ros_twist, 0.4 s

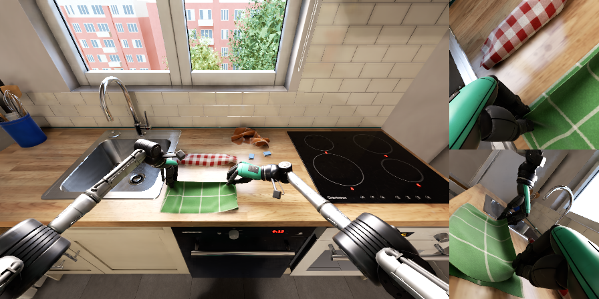R 550 -25 178, 13 60 -79, 16 77 61, 0, tips 15 48 124, 24 54 127, 3 51 126, -13 50 122, -29 53 110. L 547 217 174, -32 0 -95, -94 14 31, 0, tips 14 -41 125, 21 -52 126, 3 -52 126, -13 -51 123, -29 -53 111. Base. Head 0 39. Camera 88 0 733, 77 0 -63, 0 -100 0

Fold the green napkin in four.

right_twist: {linear: {x: 0.000, y: 0.000, z: 0.000}, angular: {x: 0.00, y: 0.00, z: 0.00}}
right_gripper: {position: 0.044}
right_thumb: {thumb_x: -0.002, thumb_y: -0.076, thumb_z: 0.005}
right_index: {index_x: -0.002, index_y: 0.064, index_z: 0.002}
right_middle: {middle_x: 0.002, middle_y: 0.048, middle_z: -0.001}
right_ring: {ring_x: 0.001, ring_y: 0.044, ring_z: -0.004}
right_little: {little_x: 0.009, little_y: 0.040, little_z: -0.002}
left_twist: {linear: {x: 0.000, y: 0.000, z: 0.000}, angular: {x: 0.00, y: 0.00, z: 0.00}}
left_gripper: {position: 0.063}
left_thumb: {thumb_x: 0.000, thumb_y: 0.089, thumb_z: 0.001}
left_index: {index_x: 0.001, index_y: -0.074, index_z: -0.002}
left_middle: {middle_x: 0.003, middle_y: -0.062, middle_z: -0.003}
left_ring: {ring_x: 0.001, ring_y: -0.052, ring_z: -0.005}
left_little: {little_x: 0.004, little_y: -0.067, little_z: -0.005}
cmd_vel: {linear: {x: 0.000, y: 0.000}, angular: {z: 0.000}}
head: {pan: 0.00, tilt: 0.00}
